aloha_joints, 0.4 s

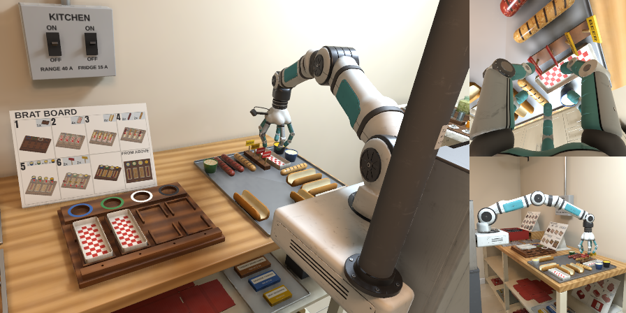R joints 21 64 52 0 64 65, 731 -254 112, 0 0 -100, 7 -100 0, 77, tips 0 -47 147, 44 -15 147, 27 37 147, -27 38 147, -44 -15 147. Torso joints 762. Base. Camera -286 631 688, 74 -51 -44, -53 -84 9
[0.365, 1.124, 0.899, 0.005, 1.119, 1.136, 0.49, 0.000, -0.047, 0.147, 0.044, -0.015, 0.147, 0.027, 0.037, 0.147, -0.027, 0.038, 0.147, -0.044, -0.015, 0.147, 0.762, 0.000, 0.000, 0.000]

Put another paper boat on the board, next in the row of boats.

[0.406, 1.310, 0.650, 0.004, 1.182, 1.086, 0.49, 0.000, -0.047, 0.147, 0.044, -0.015, 0.147, 0.027, 0.038, 0.146, -0.028, 0.037, 0.146, -0.044, -0.015, 0.147, 0.762, 0.000, 0.000, 0.000]
